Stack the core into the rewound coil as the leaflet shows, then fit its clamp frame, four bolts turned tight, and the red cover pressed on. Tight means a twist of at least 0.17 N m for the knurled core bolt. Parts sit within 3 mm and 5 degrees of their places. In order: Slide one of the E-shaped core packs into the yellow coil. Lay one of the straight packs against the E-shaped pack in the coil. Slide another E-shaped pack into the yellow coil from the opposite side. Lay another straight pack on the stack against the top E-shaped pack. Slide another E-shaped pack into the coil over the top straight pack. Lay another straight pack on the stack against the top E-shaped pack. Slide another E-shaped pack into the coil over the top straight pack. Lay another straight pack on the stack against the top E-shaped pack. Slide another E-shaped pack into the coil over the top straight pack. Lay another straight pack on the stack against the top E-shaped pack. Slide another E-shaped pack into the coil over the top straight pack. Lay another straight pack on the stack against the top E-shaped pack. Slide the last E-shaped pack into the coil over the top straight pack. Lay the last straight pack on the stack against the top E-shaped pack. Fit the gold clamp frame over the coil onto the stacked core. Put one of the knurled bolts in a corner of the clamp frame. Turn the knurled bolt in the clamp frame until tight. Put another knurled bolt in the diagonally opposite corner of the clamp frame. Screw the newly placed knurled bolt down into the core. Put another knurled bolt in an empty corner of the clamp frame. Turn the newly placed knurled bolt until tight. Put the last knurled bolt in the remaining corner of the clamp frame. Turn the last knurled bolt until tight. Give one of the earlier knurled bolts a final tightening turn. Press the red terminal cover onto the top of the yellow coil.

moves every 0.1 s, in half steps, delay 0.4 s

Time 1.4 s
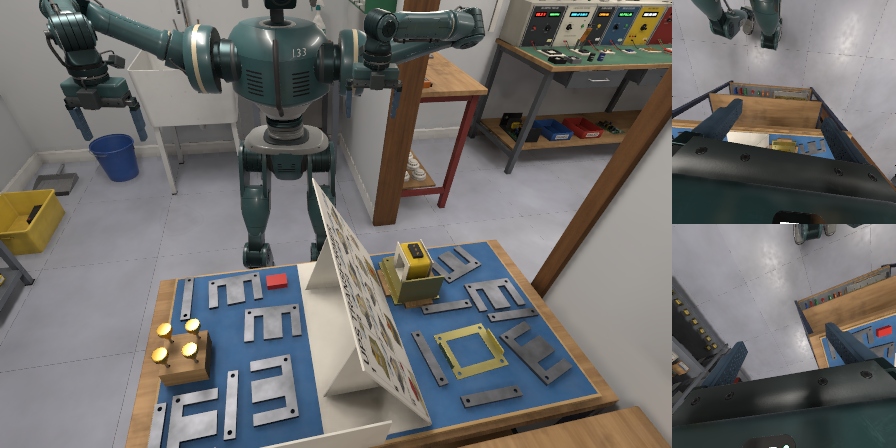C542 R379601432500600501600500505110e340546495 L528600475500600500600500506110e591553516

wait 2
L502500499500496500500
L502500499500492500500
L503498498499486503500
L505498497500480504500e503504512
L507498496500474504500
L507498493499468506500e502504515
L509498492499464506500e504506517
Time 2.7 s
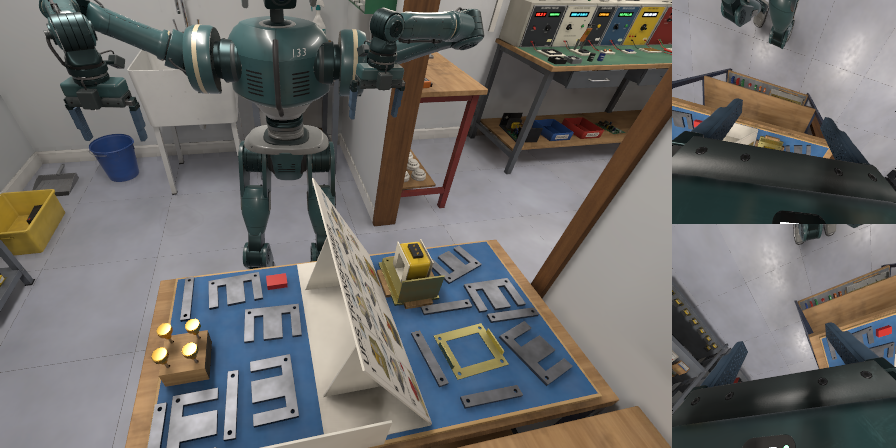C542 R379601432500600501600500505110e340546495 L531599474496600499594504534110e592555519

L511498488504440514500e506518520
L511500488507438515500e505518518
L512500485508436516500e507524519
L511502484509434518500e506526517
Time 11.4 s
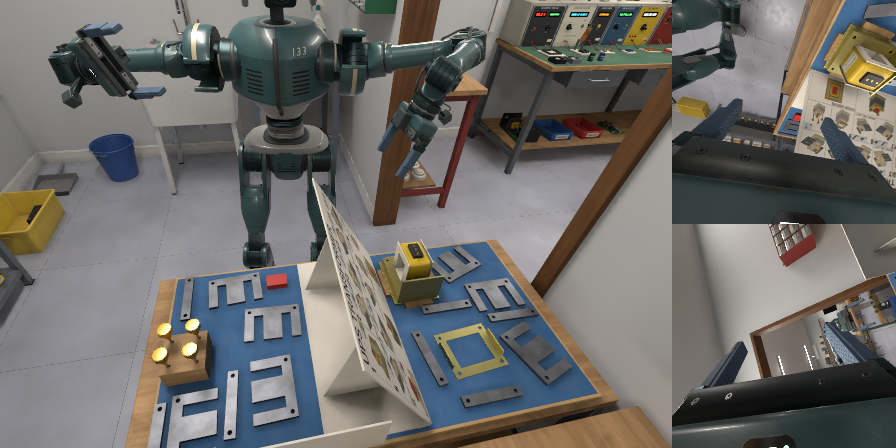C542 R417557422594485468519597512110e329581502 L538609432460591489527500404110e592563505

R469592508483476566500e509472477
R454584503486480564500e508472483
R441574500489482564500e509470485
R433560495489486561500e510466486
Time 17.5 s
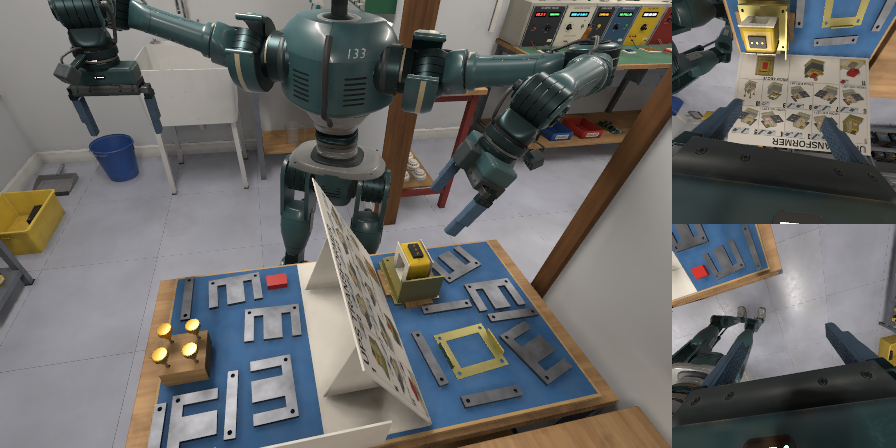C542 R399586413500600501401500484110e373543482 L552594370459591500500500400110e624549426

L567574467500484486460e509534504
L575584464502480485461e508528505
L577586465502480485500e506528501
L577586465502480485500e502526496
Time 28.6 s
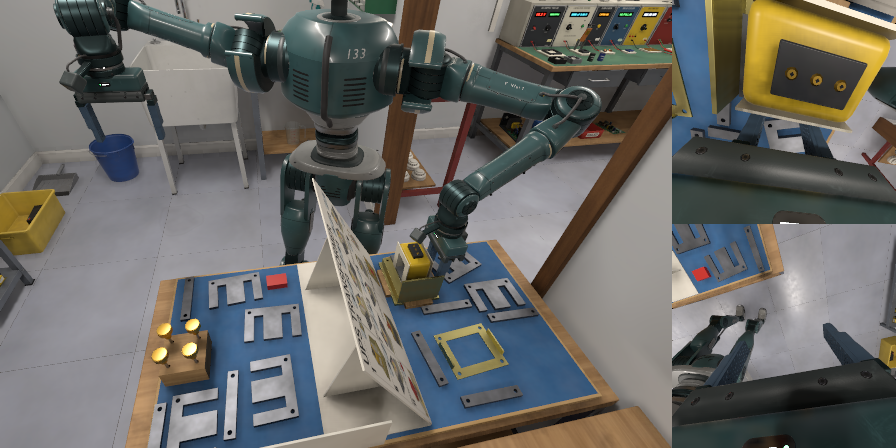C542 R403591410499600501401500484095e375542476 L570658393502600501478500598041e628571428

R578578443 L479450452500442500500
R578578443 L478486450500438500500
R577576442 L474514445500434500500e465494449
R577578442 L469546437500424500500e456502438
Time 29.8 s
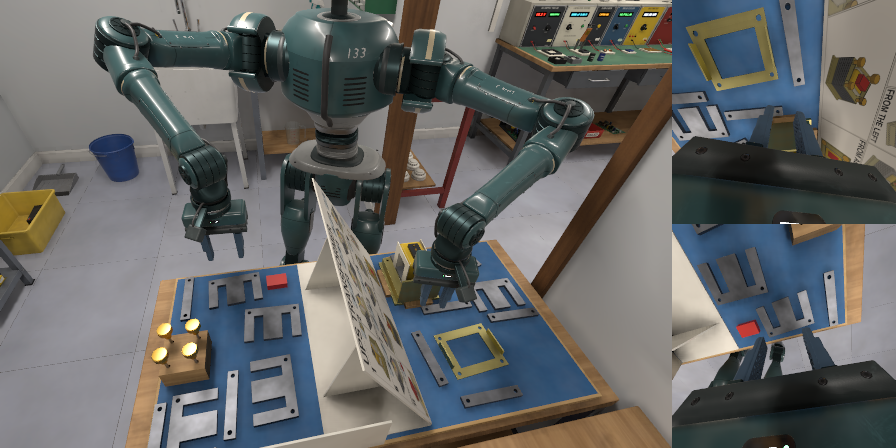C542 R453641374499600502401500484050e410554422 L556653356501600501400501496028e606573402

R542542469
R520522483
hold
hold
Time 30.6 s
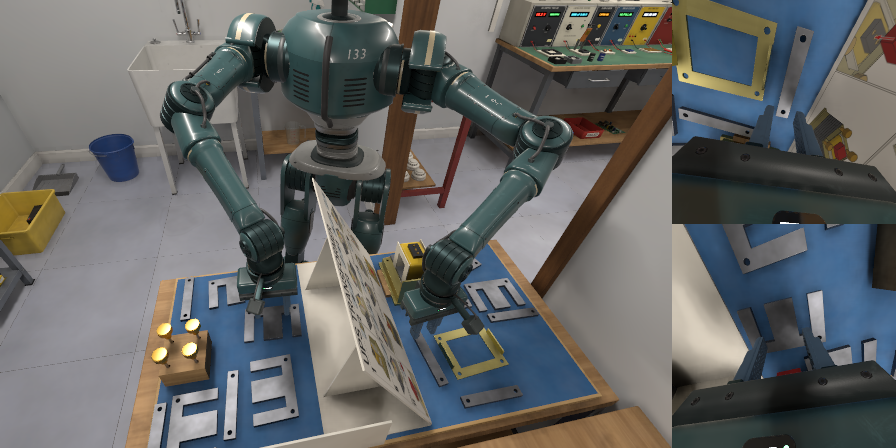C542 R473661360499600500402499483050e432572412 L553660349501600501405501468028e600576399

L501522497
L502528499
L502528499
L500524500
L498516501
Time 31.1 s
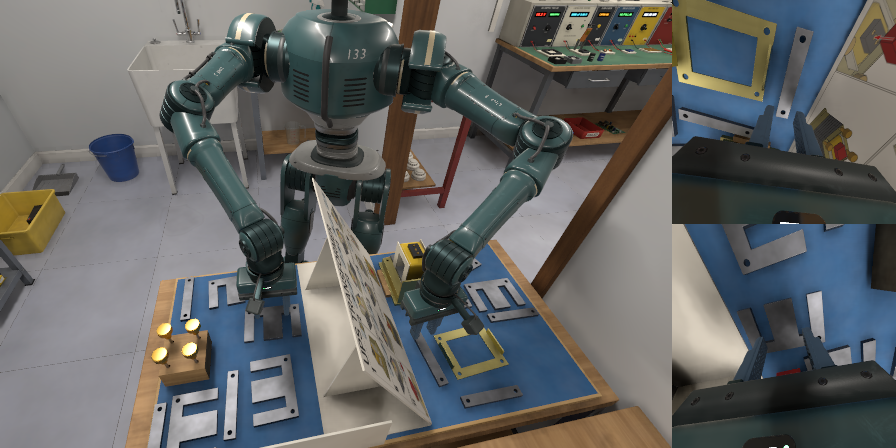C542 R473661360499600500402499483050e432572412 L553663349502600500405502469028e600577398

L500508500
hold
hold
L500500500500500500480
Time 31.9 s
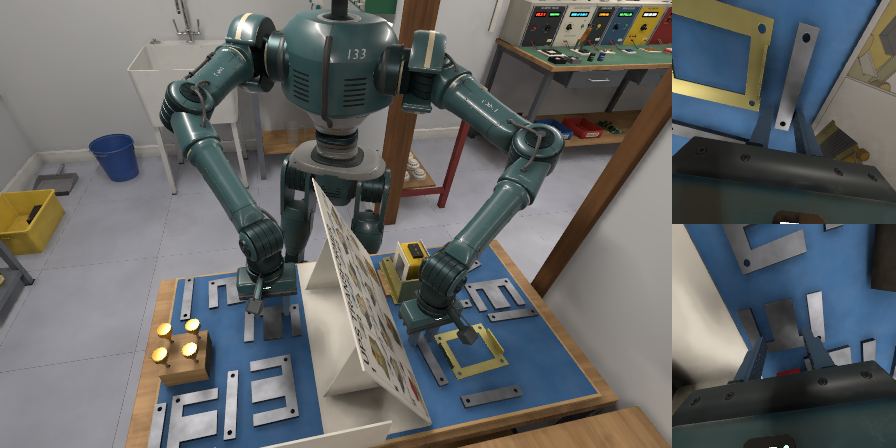C542 R473661360499600500402499483050e432572412 L553668349502600500405502469027e598580398

hold
L498478501
L494458506
L480446517500502500500
L464446533500504500500
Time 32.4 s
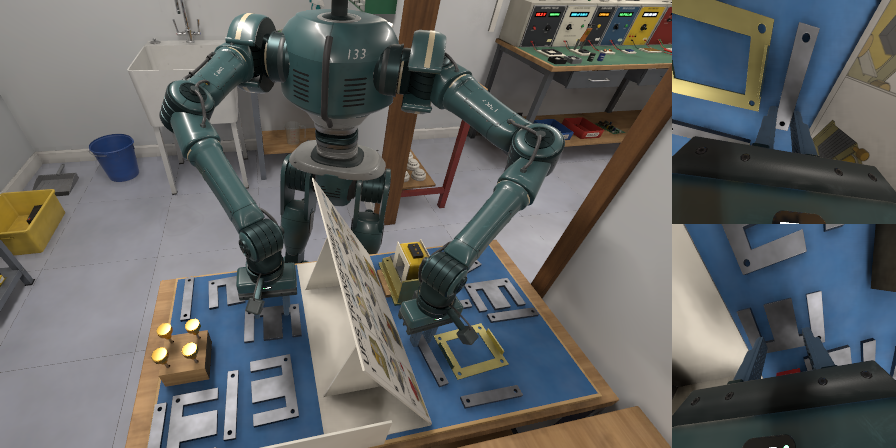C542 R473661360499600500402499483050e432572412 L553668349502600500405502469019e598580398

L446440549500504500500e504466500
L434436564501504502500
L430436573501504502500
L436444581500506500500
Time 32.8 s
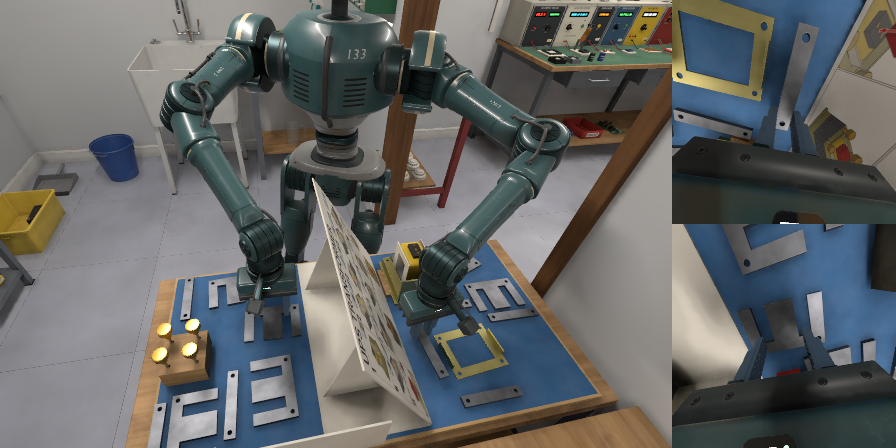C542 R473661360499600500402499483050e432572412 L549658353502600500405502470019e601575399

L454458591502506499500
L472476601503506501500
L493496609501504502500e517498513
L507512614500506500500e521502515
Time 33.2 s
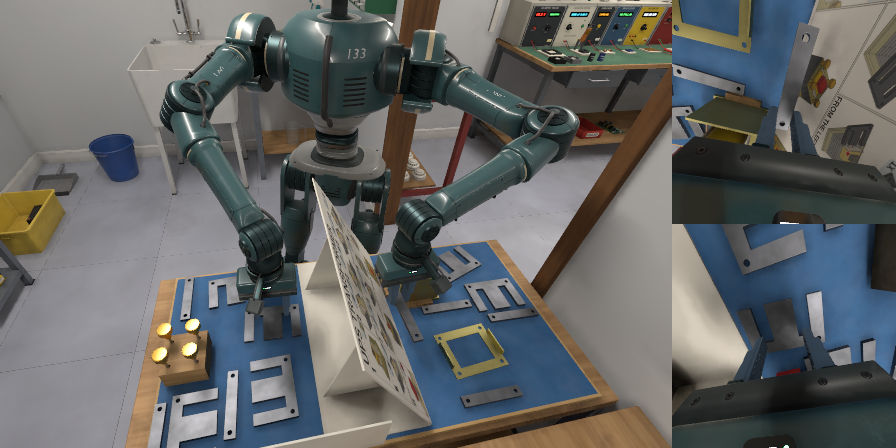C542 R473661360499600500402499483050e432572412 L537646365501600500404501472019e600569398

L513522603e521512515
L516530585503504501500e519518514
L515542561e514522510
L514550541e507526507
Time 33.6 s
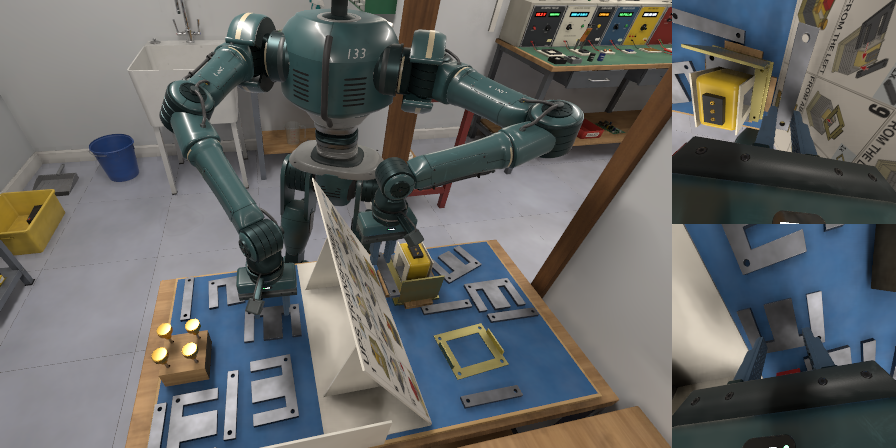C542 R473661360499600500402499483050e432572412 L532643387501600500403501477019e603568400

L511540521e503522505
L506522510e499512503
L503510505e500502500
hold
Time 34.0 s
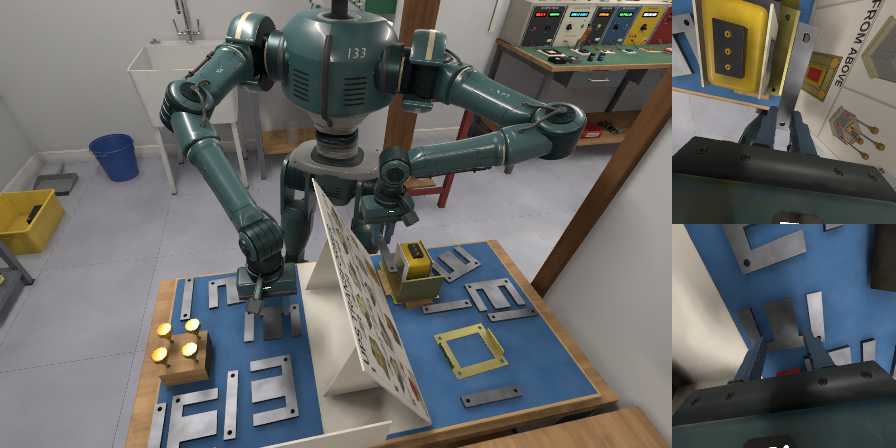C542 R473661360499600500402499483050e432572412 L535651404501600500402501479019e606573402

hold
hold
hold
hold
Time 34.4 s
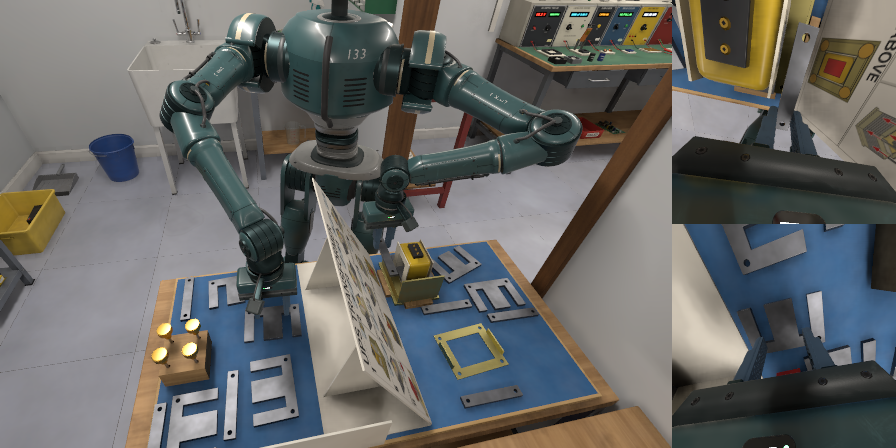C542 R473661360499600500402499483050e432572412 L537655406501600501402502479019e606575403

hold
L505508497
L510516494497500499500
L513520494
L511522498
L507518500
L503510498
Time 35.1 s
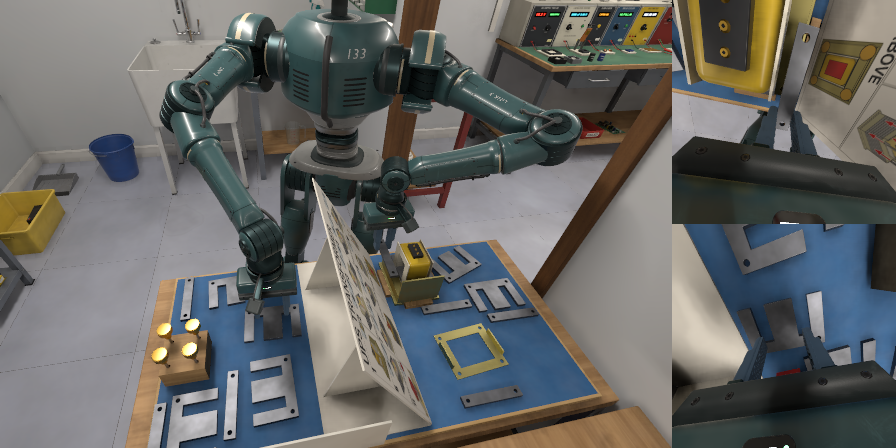C542 R473661360499600500402499483050e432572412 L538657405502600500402502479019e607575403

L502504499
L500502500
hold
hold
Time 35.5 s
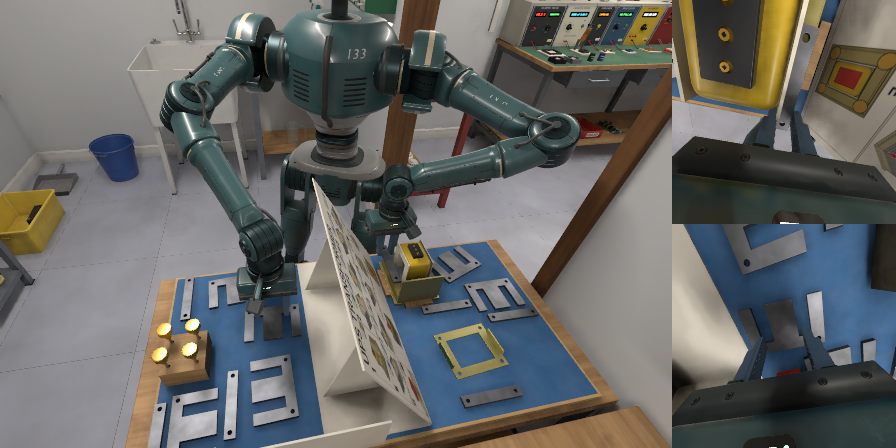C542 R473661360499600500402499483050e432572412 L539661405502600500402502479019e608577404

L500500500500500500510
L500500500500500500507
hold
hold
hold
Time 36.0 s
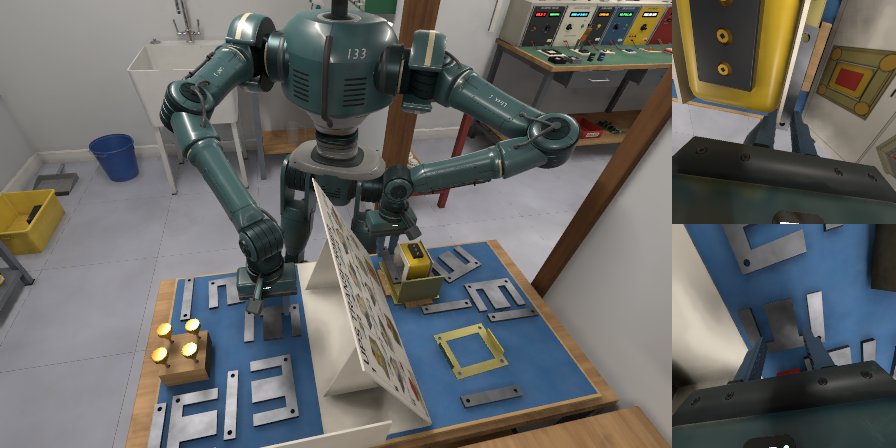C542 R473661360499600500402499483050e432572412 L539661405502600499402502479025e607577404

hold
R499512503 L495500518
R498524504 L492498536
R498530504501500502500 L491498546
R498528501 L495500541
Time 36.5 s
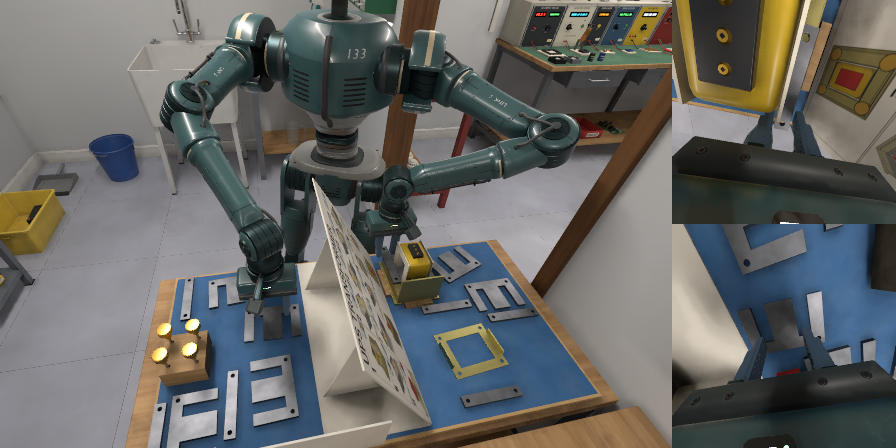C542 R473661360499600500402499483050e432572412 L539661405502600499402502479026e607577404

R500522500 L508502528503500501500
R498516501500500500478 L521504510
R500508500 L521504492500500500500
L514502477
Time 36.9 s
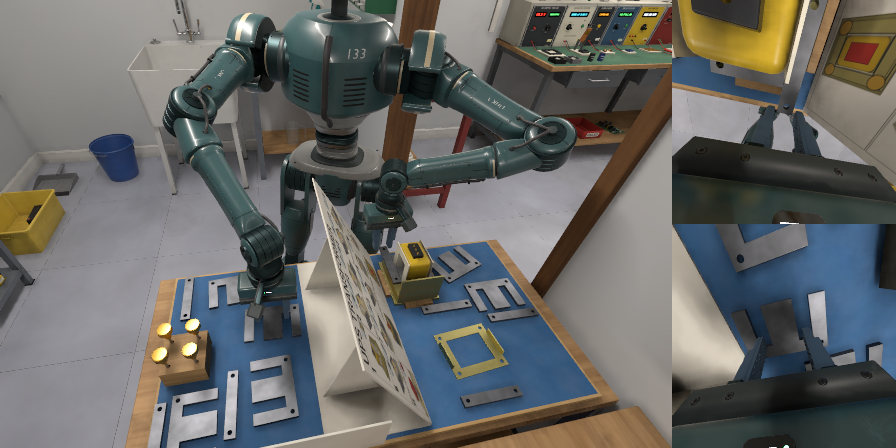C542 R473667360499600501402499483050e433575412 L538661413502600499402502479026e606579403

L506500468
L506500468e502486499
L506500472
L505500478
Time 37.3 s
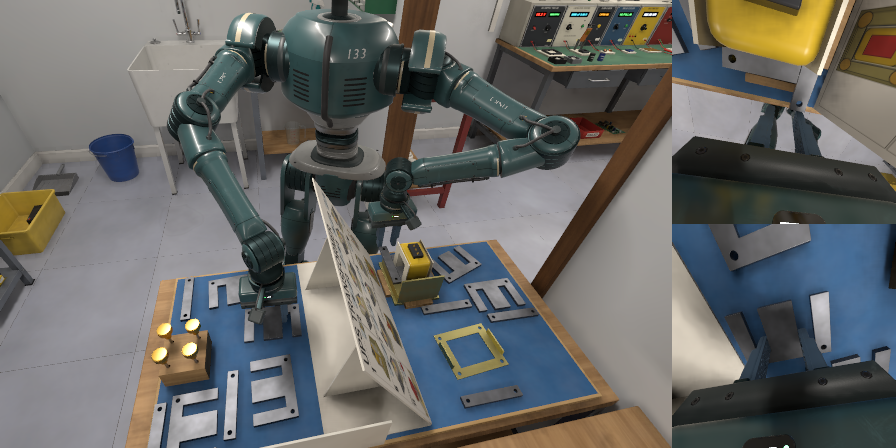C542 R472669360499600501402499483040e434577413 L541661412502600500402502479026e610579406

L504500483
L501500487
hold
L501500497
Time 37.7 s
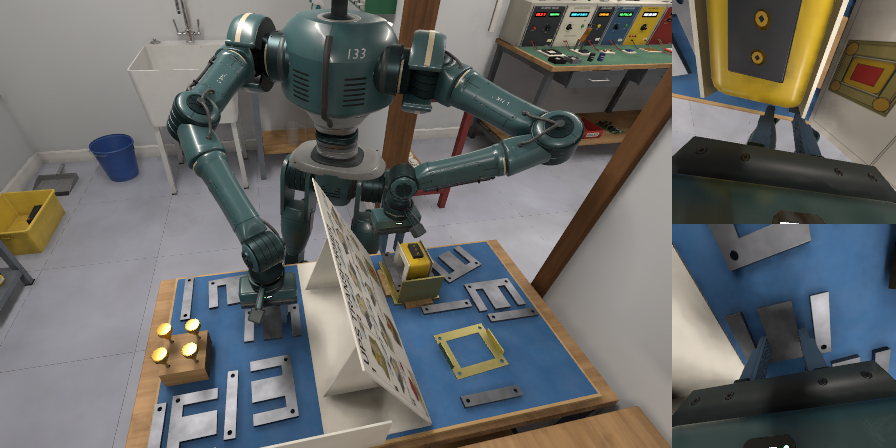C542 R472669360499600501402499483040e434577413 L543661406502600500402502479026e610576406

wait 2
R500478500500498500500 L499488510
R501450502500492500500 L497474518500500500503
R501414509499470498500 L498454511
R503392519499444498500 L501436497
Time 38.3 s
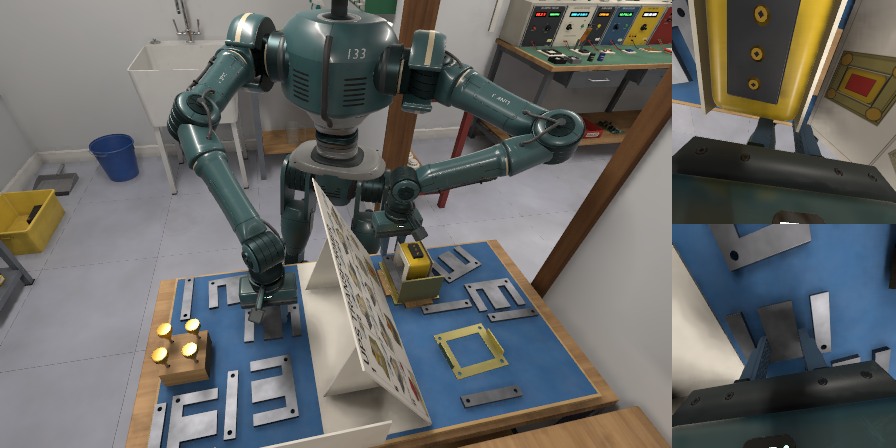C542 R472669360499600501402499483040e434577413 L543661405502600500402502479026e611576406

R505380523500428500500 L502414485
R504384526500422500500 L503398479
R504382526502420499500 L504390476499500498500
R506380527502420499500e475434521 L504386476e508446512
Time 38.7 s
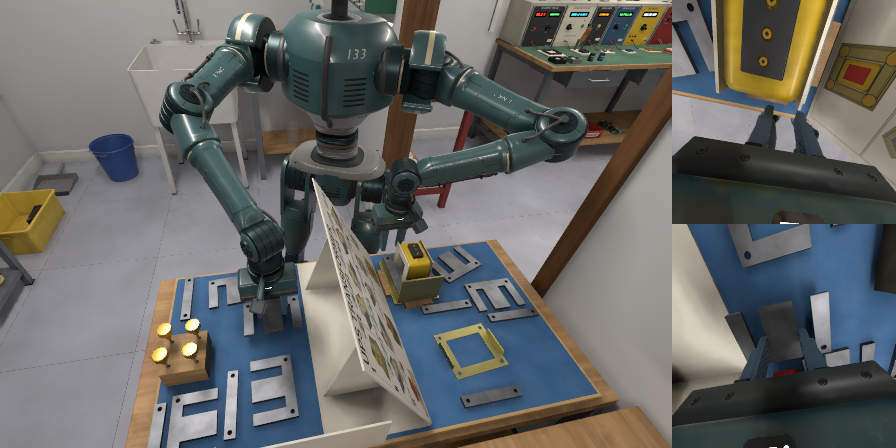C542 R473657362499600500406499467040e428566413 L542654407501600500402501479029e613573408

R506380527500420500500e478438521 L504386476e505446511
R504384528500420500500e479446523 L503388475
R504386526502422499500e483452522 L503388475
R503392524502426499500e488456522 L504394476
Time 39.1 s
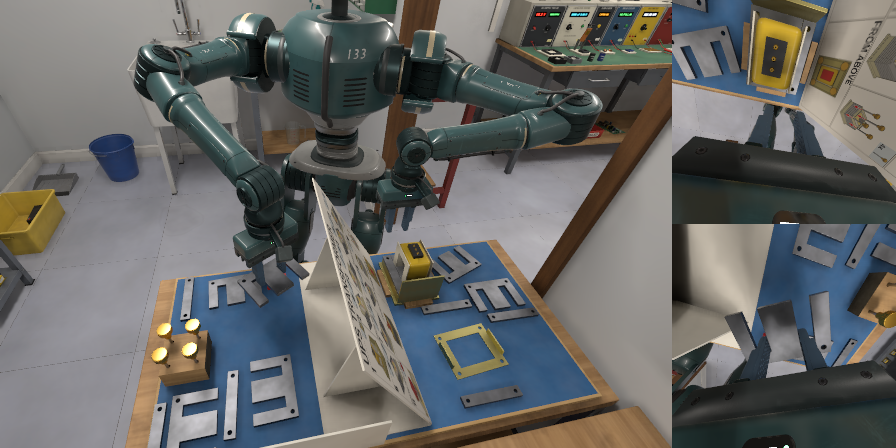C542 R474632367499600501439500421040e421552417 L543632402502600499402501479029e616563411

R503410519499438498500 L502412480
R502436515500456500500 L501438487
R501466509500478500500 L500468493
hold
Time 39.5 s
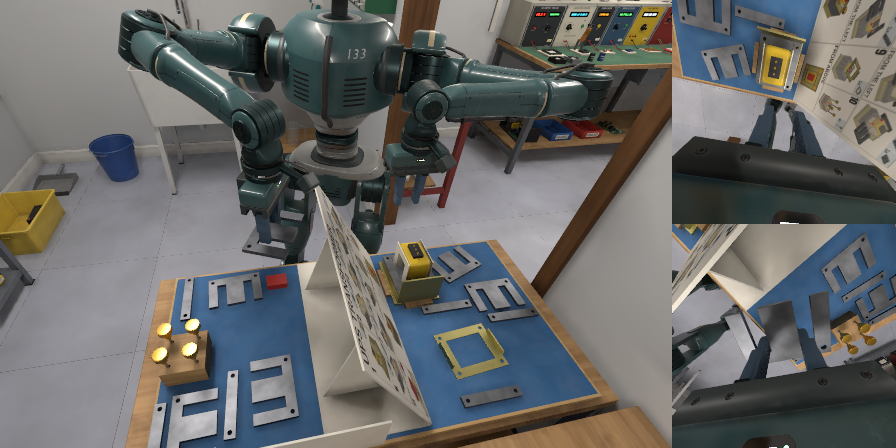C542 R474608373499600501493500400040e418541422 L543607397501600500402501479029e616554413

R500498500
hold
hold
B498502500
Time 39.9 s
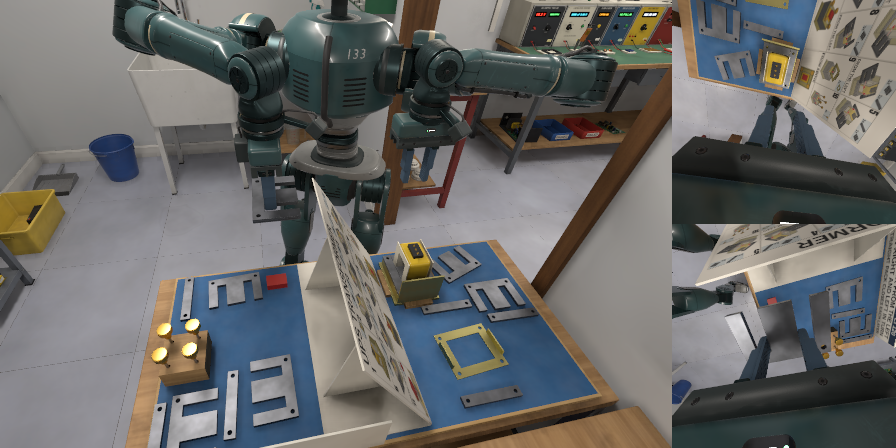C542 R475596376499600500520500402040e417538423 L544596395501600500402501479029e615551413

B496507500
L503500501 B494513500
B492518500
B490522500
B488526501
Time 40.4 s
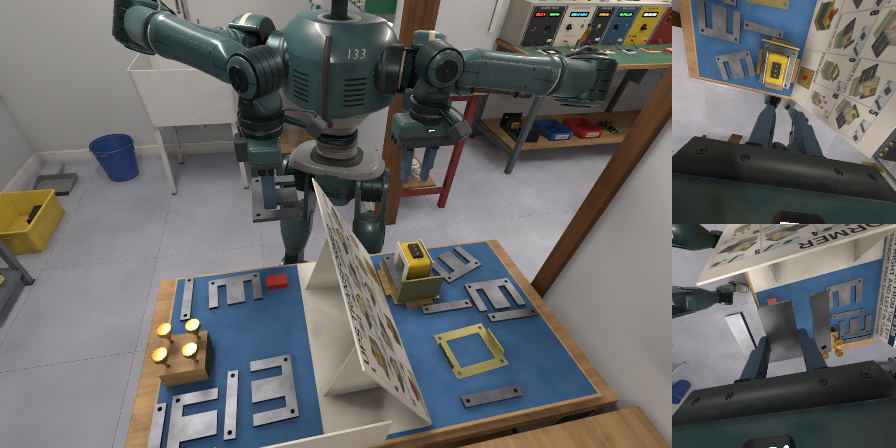C542 R475597376499600500519500402040e418538424 L544596395502600500402501479029e616551413

B486530501
B484533500
B483535500
B483536501
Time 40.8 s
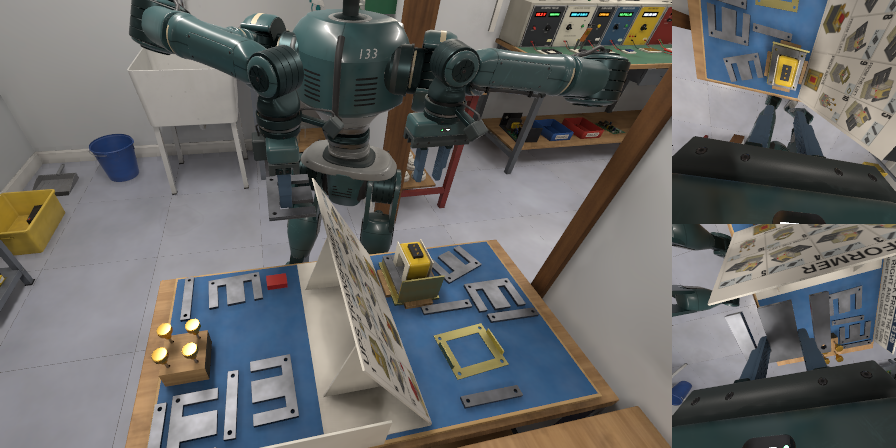C542 R484597378499600500519500402040e428538426 L553596397501600500402501479029e626551416

B483536501
B483537500
B483536500
B483535500
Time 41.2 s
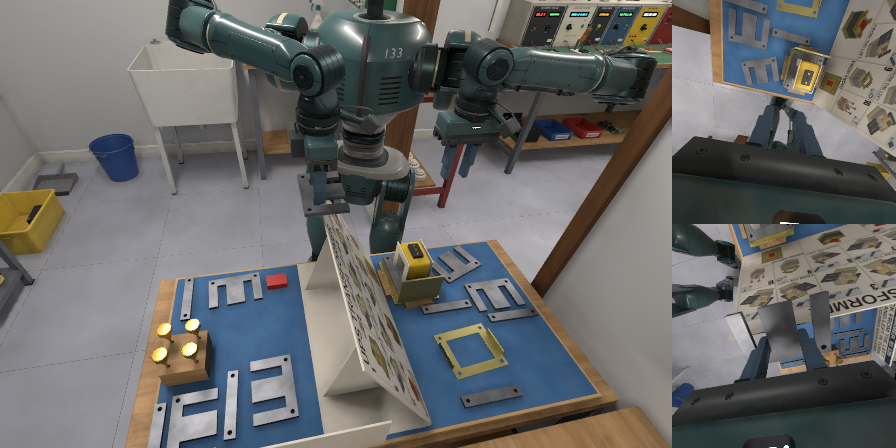C542 R500597381499600500519500402040e444538429 L569596401501600500402501479029e643551420

B484532501
B486529501
B489525500
B490521500
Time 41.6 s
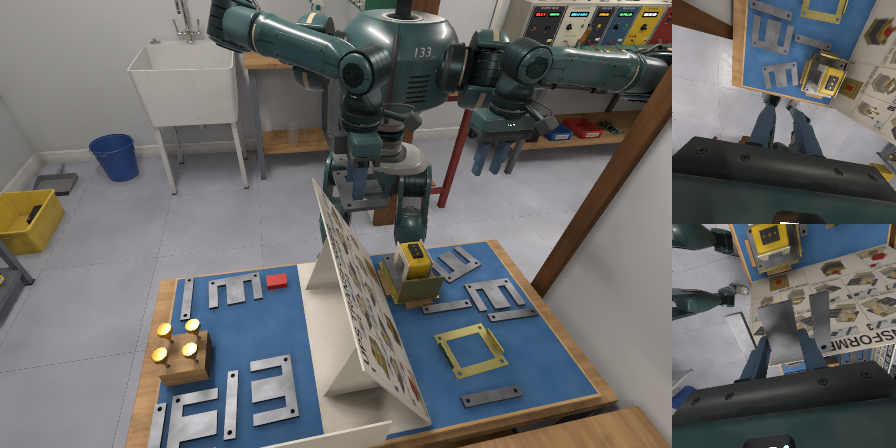C542 R517597385499600500520500402040e461538433 L587596405501600500402501479029e660551424

B492516500
B494511500
B497506500
hold
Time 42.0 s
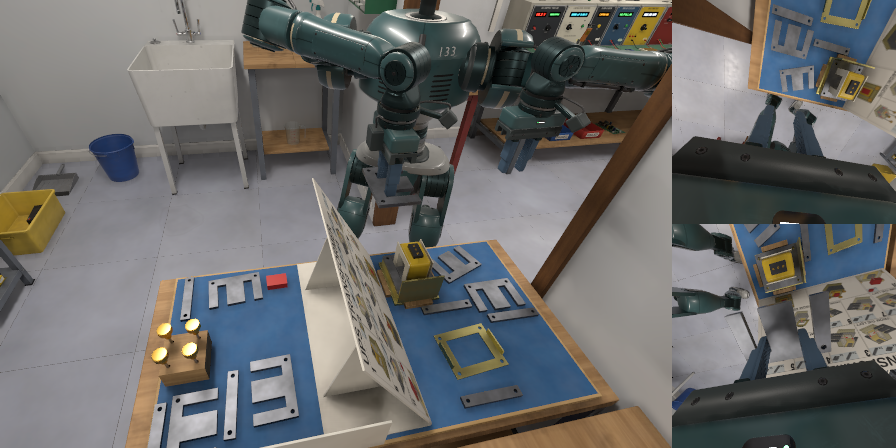C542 R531596388499600500520500402040e473538436 L600596408501600500402501479029e672551426

hold
hold
hold
hold
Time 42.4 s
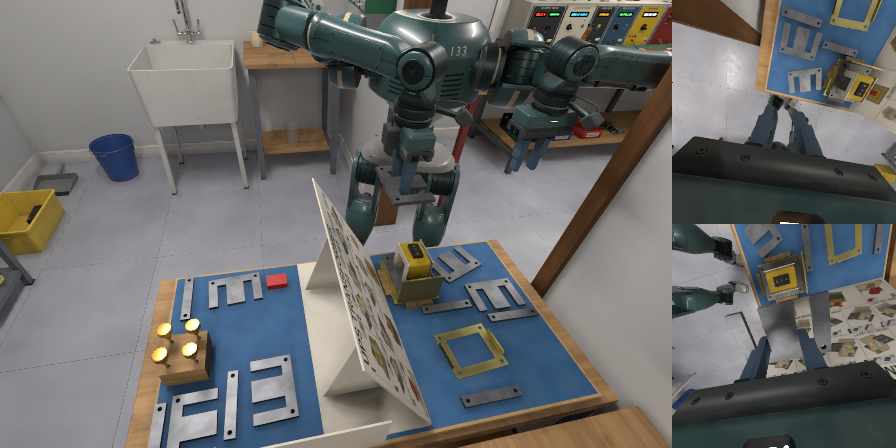C542 R535596389499600500520500402040e477538437 L604596409501600500402501479029e676551427

R499522498
R495550496
R491584496
R490606495
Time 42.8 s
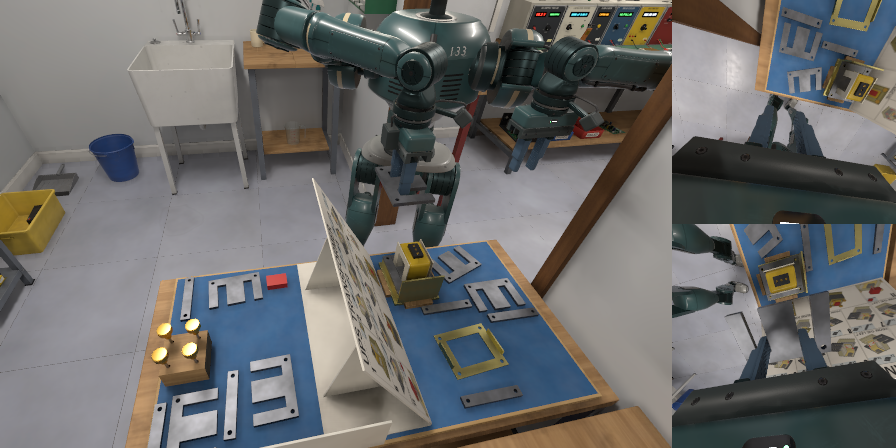C542 R535596389499600500520500402040e477538437 L604596409501600500402501479029e675551427

R490616495
R491612494
R492598495e504546488
R493574497e505532492
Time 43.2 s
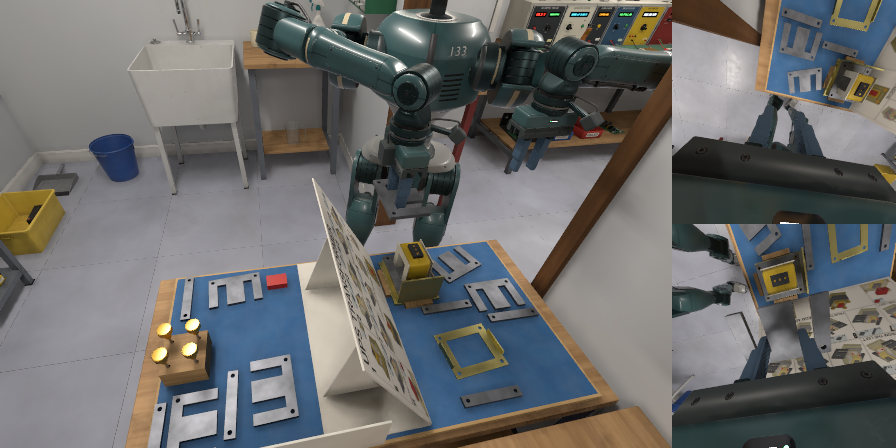C542 R534610389499600500520500402040e475546434 L604596409501600500402501479029e675551427

R496546500
R497522499
R500508500
hold
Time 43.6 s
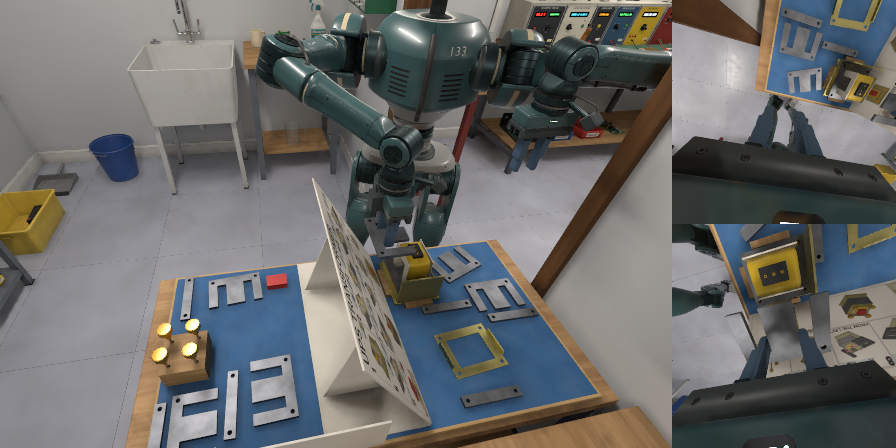C542 R532635387499600500520500402040e476557432 L604596409501600500402501479029e675551427

hold
hold
hold
hold
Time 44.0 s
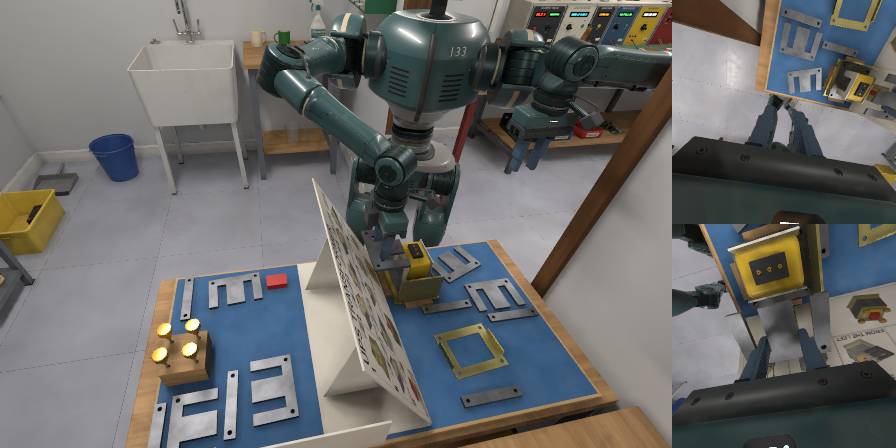C542 R531639387499600500520500402040e476559431 L604596409501600500402501479029e675551427

hold
R501512497498498504500
R501528497496498505500
R502536499
R501534497
R501530497
R502522499
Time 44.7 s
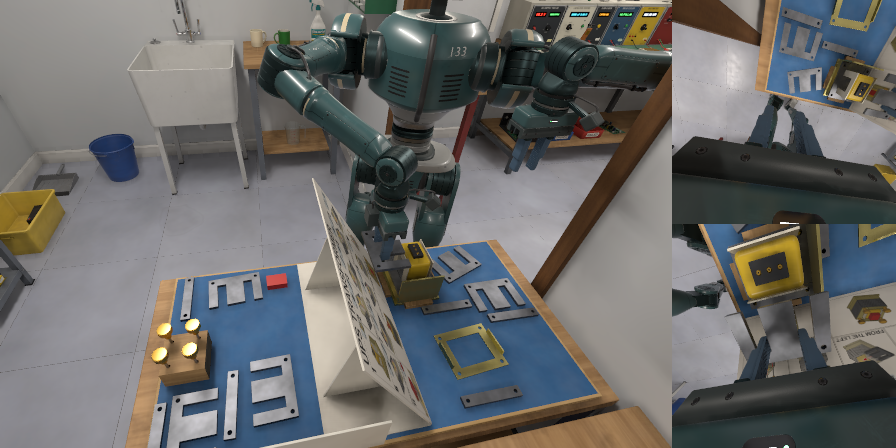C542 R532641387498600499521499402040e477560431 L604596409501600500402501479029e675551427

R504512500
R507502500
R514498503
R519500504
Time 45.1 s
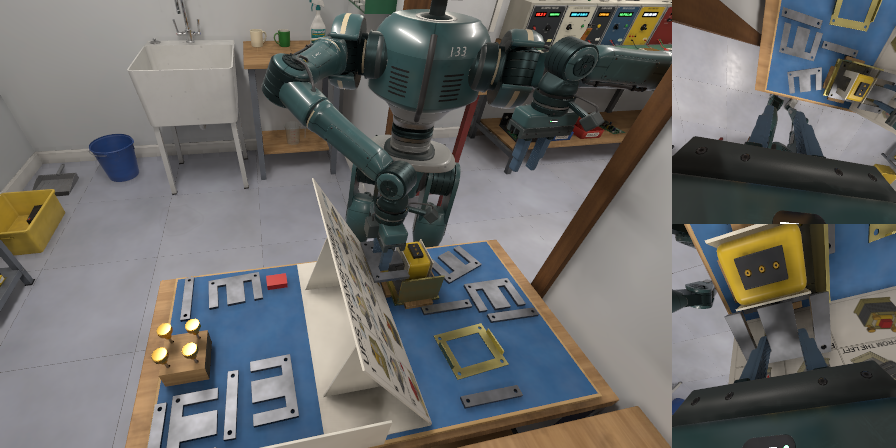C542 R532648387497600499521499402040e478564430 L604596409501600500402501479029e675551427

R519514504
R517530504
R515540505
R517538504
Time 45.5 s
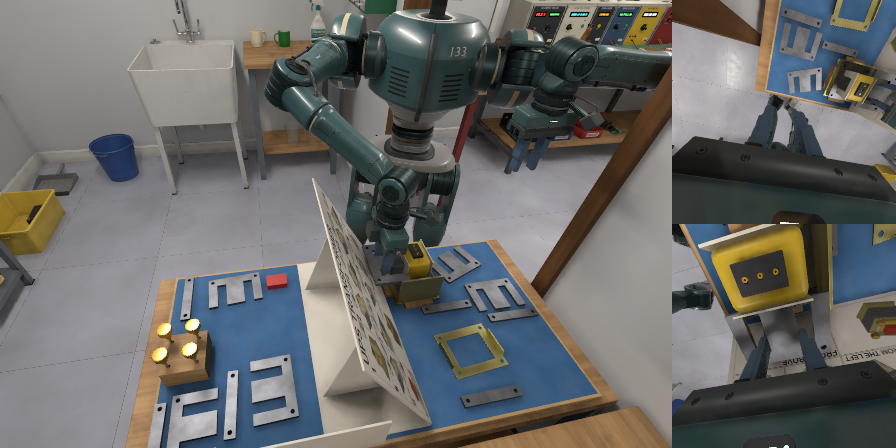C542 R534650387497600498521499402040e480565429 L604596409501600500402501479029e675551427

R522524505
R524508504
R517500504
hold
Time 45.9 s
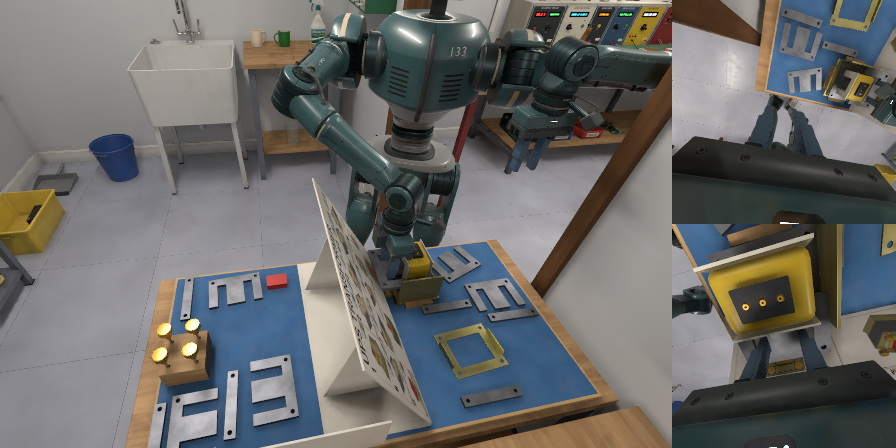C542 R538657388497600499521499402040e484570428 L604596409501600500402501479029e675551427

R500498500498500501500
hold
R500500500498500501510
R500502500500500500507
